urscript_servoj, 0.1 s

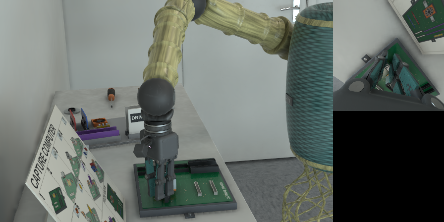R joints 116 -17 63 72 -53 -68 43, 658 393 58, 0 0 -100, 53 -85 0, 15. Torso joints 520. Camera 766 1522 626, -11 -94 -31, -99 12 -3
servoj([2.0259, -0.2975, 1.0938, 1.2555, -0.9163, -1.1947, 0.7535])
rq_move(222)
set_torso([0.520])

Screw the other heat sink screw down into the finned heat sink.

servoj([1.9782, -0.2818, 1.1597, 1.2562, -1.0022, -1.2375, 0.3089])
